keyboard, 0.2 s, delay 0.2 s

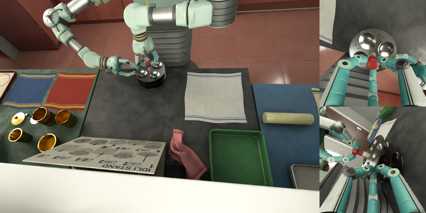R -197 658 551, 97 18 -18, -17 98 4, 0, tips 0 -8 145, 5 4 145, -4 4 146. L -128 601 535, 0 100 0, -73 0 -69, 24, tips 0 19 145, 17 -11 146, -18 -10 145. Base. Camera 751, -11 89 44, 99 12 0

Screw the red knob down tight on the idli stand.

R> z46 L> e25 x2
